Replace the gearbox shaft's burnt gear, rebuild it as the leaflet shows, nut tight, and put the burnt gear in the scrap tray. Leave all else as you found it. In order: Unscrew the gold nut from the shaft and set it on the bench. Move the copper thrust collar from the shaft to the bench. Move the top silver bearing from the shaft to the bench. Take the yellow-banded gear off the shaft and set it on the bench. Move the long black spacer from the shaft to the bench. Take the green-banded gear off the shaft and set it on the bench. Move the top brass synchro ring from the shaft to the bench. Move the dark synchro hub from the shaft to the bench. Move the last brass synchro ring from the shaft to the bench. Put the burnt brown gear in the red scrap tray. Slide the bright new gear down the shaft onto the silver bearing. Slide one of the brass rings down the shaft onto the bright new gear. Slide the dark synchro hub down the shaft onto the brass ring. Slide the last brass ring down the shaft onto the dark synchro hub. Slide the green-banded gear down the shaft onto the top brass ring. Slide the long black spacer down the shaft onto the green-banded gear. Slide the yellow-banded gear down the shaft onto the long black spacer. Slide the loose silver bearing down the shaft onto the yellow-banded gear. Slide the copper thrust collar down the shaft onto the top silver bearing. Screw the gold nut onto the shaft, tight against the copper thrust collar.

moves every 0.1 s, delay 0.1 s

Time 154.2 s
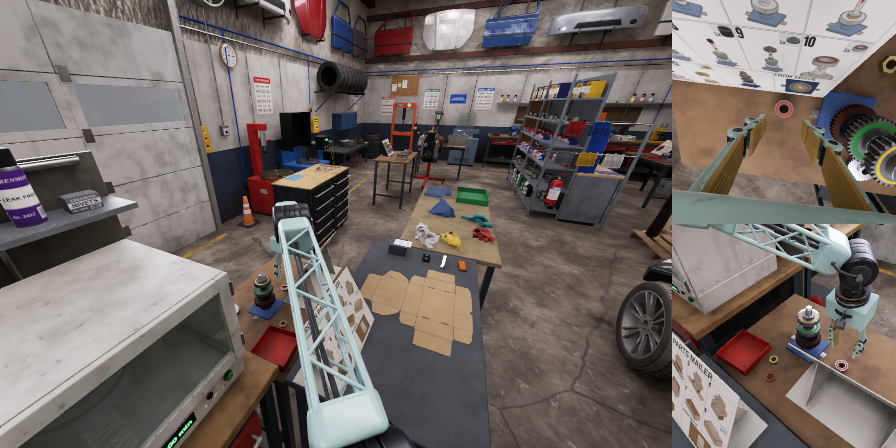C525 R423714544489599506460501408068e463587433

R492445483498500498500
R489448476497500497500
R486453470497500496500
R483462463496500496500
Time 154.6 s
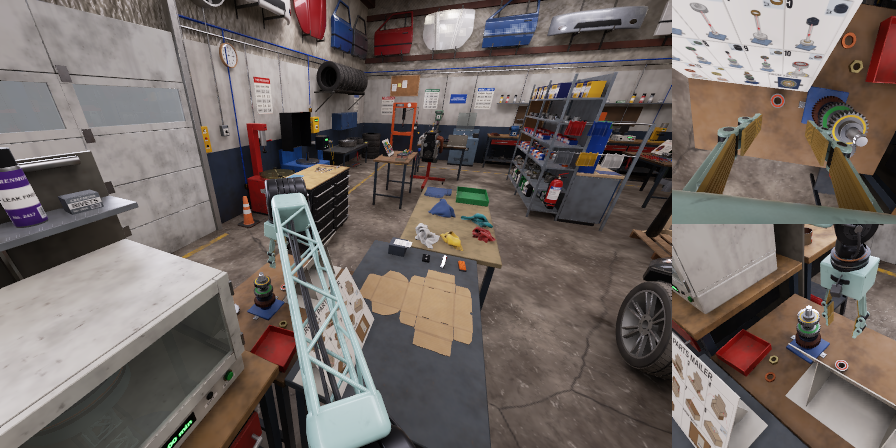C525 R420691537491599506460501408094e461564428

R480470456496500496500
R478482452496500495500
R477493451496499495500
R481508460496499495500
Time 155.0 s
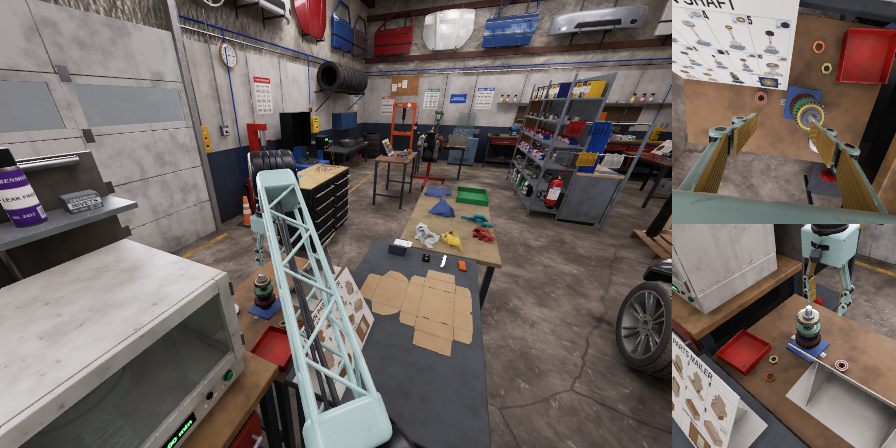C525 R412678520495600504460501408102e454544417

R487522472
R493538485497500498500
R497546494
R500544499
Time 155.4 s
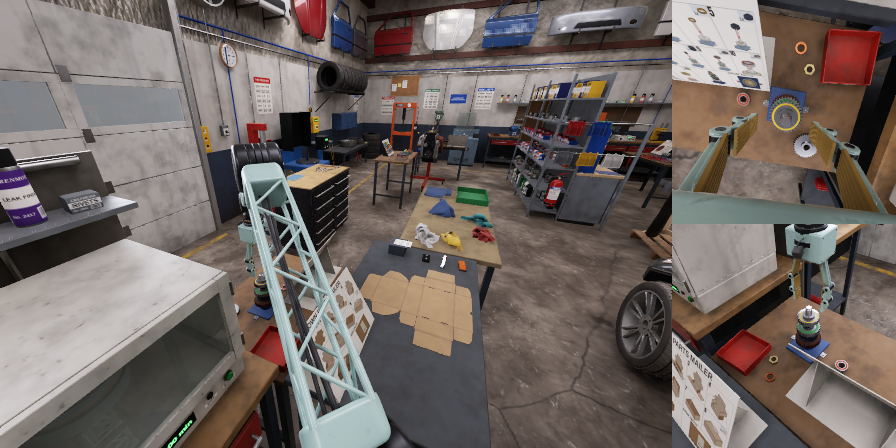C525 R406686508500600501461501408102e447542413

R500535500
R500522500
R500514500
R500506500
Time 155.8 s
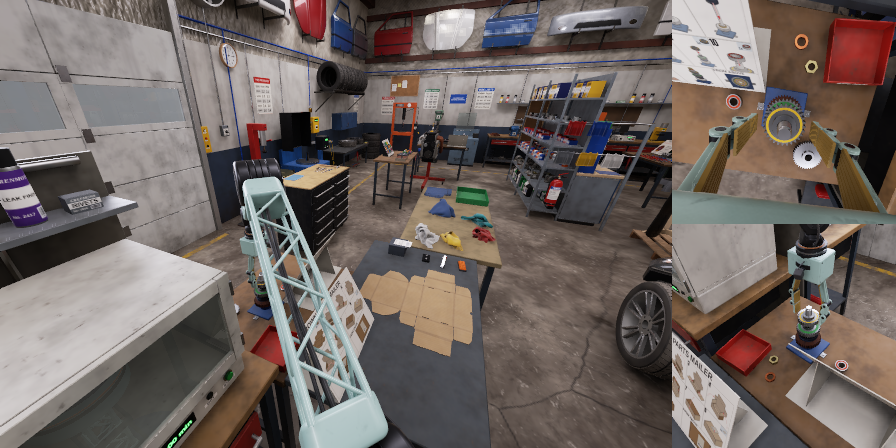C525 R406701507501600500461500408102e446552417

hold
hold
R500500500500500500466
hold
